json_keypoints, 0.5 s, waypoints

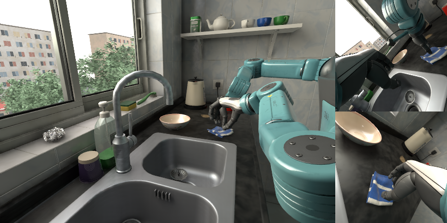R 500 -193 51, 0 1 -100, 54 -84 -1, 45, tips 15 17 124, 21 76 125, 4 77 125. L 489 8 131, 39 -27 -88, -73 50 -47, 44, tips 15 -17 125, 21 -76 125, 4 -75 125. Camera 439 638 349, 37 -89 -28, -93 -38 -2
{"right": {"points": [500.7, -193.4, 170.8, 482.7, -165.5, 51.0, 517.9, -219.9, 50.6], "thumb": [14.8, 16.8, 124.4], "index": [21.3, 76.5, 125.1], "middle": [4.2, 76.8, 124.9]}, "left": {"points": [442.1, 39.3, 236.5, 465.9, 23.3, 115.7, 512.2, -8.3, 145.7], "thumb": [15.3, -17.1, 124.9], "index": [20.9, -75.8, 125.4], "middle": [3.8, -75.4, 125.4]}}

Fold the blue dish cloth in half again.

{"right": {"points": [499.2, -189.9, 138.8, 488.5, -158.2, 19.1, 509.1, -219.8, 18.5], "thumb": [15.3, 16.3, 123.9], "index": [21.3, 76.5, 125.0], "middle": [4.1, 76.9, 124.9]}, "left": {"points": [436.2, 56.9, 234.0, 461.1, 40.7, 113.5, 507.2, 9.2, 144.0], "thumb": [15.1, -16.8, 124.9], "index": [21.3, -75.7, 125.6]}}
